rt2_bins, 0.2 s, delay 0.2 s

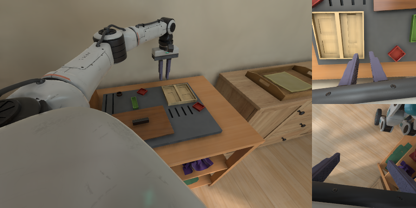R 249 -352 302, 0 0 -100, 0 100 0, 128. L 576 511 140, 0 1 -100, -93 37 0, 28. Base. Head 49 44. Camera 124 62 532, 47 54 -69, 75 -66 0

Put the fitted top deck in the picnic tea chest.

0 128 128 128 128 128 128 0 128 129 128 128 128 128 199 128 128 119 128 128
